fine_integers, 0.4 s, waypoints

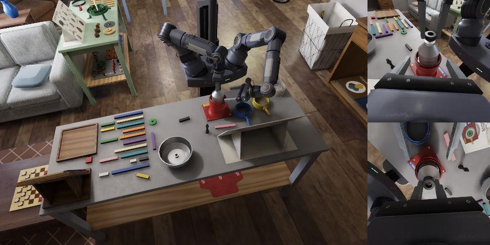R 433 -96 226, 0 0 -100, 86 -50 0, 30. L 473 -39 188, -52 -74 -42, -82 58 0, 95. Base. Camera 1367 -424 1151, -62 6 -78, 21 98 -8
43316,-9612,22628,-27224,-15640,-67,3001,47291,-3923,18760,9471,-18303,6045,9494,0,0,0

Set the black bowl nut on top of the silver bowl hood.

43315,-9640,22450,-31157,-4000,-61,140,45243,-6937,17103,9460,-18307,6046,9494,-4,13,0
